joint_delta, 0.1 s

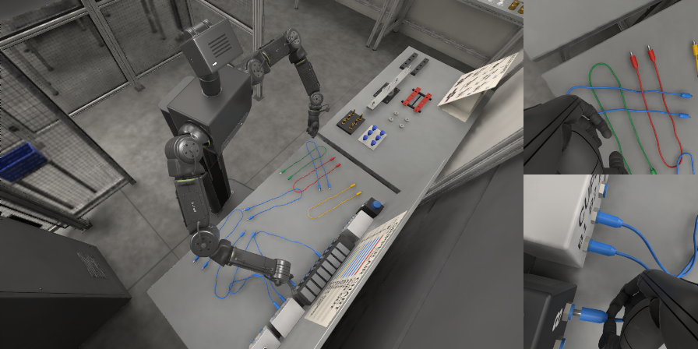R joints 41 41 -54 63 57 -66 148, 575 -332 52, 52 45 -73, -45 -58 -68, 0, tips 13 33 90, 16 44 92, 5 38 54, -9 36 49, -18 34 44. L joints 41 87 -85 102 126 -31 64, 368 344 136, 10 -93 -36, -29 -37 88, 10, tips 15 -23 90, 14 -56 92, 5 -37 62, -8 -34 55, -18 -33 50. Torso joints 934. Base. Camera 483 -466 1160, -21 42 -89, 88 48 2

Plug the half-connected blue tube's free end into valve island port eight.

R522474501442504504468501t502506497i501494496m500500499r500500499l500500500 L501496501497497497504501i499500500m500500500r500500500l500500499 B500500500
